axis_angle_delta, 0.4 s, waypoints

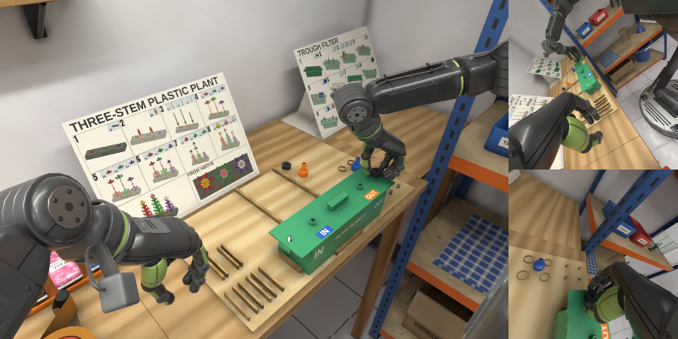R 410 -372 111, 0 -1 -100, -47 -88 1, 20, tips 15 28 124, 22 63 125, 4 64 126, -13 58 121, -28 60 109. L 389 184 201, -1 0 -100, -1 100 0, 20, tips 15 -30 124, 24 -64 126, 6 -65 126, -10 -40 66, -21 -39 60. Base. Camera 110 300 614, 59 -54 -60, -67 -74 0

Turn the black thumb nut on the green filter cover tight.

right position: -0.1 0.1 0.4; rotation: 0.00 0.00 1.00 42.0; gripper: 3.4; thumb: -0.1 -0.7 0.0; index: 0.0 0.7 0.0; middle: 0.0 0.7 0.0; ring: 0.0 1.3 0.0; little: 0.0 1.1 0.0
left position: 0.0 0.0 0.0; rotation: 0.34 0.92 -0.20 0.1; gripper: 2.0; thumb: 0.0 0.0 0.0; index: 0.0 0.1 0.0; middle: 0.0 0.0 0.0; ring: 0.0 0.0 0.0; little: 0.0 0.0 0.0
base: 0.0 0.0 0.0
